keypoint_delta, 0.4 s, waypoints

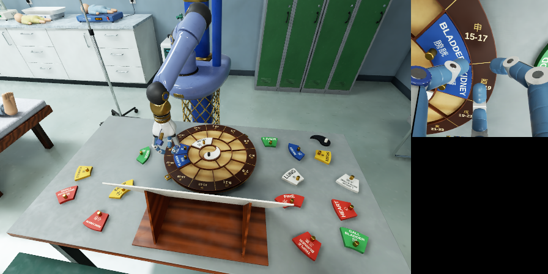R -169 593 621, 0 100 0, -85 0 52, 30, tips 0 -23 147, 20 11 147, -20 12 146. Base. Camera 659, -2 65 76, 100 3 0

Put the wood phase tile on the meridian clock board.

R404508521514500527490501476t500500500i500500500m500500500 B500500500
